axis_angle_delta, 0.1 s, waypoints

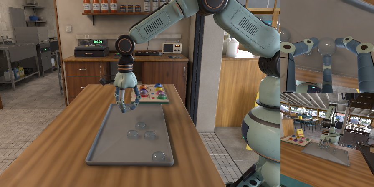R 540 246 75, 1 0 -100, 13 -99 0, 37, tips 0 -28 146, 22 13 146, -22 13 146. Base. Camera 177 991 389, 36 -89 -30, -93 -37 -1

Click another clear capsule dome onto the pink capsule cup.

position: -1.3 -10.2 1.0; rotation: -0.36 0.91 -0.23 0.3; gripper: 2.2; thumb: 0.0 0.4 -0.1; index: -0.4 -0.3 -0.1; middle: 0.4 -0.2 -0.1
base: 0.0 0.0 0.0
